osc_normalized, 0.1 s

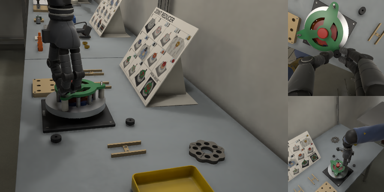R 429 -529 123, 0 0 -100, 9 -100 0, 15, tips 0 -19 176, 15 20 178, -15 19 178. Base. Camera 140 -1259 450, 56 72 -41, 81 -58 8

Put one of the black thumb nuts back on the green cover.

[-0.002, -0.002, -0.006, 0.001, 0.001, -0.020, 0.99, 0.000, 0.000, 0.000, 0.000, 0.000, 0.000, 0.000, 0.000, 0.000, 0.000, 0.000, 0.000]
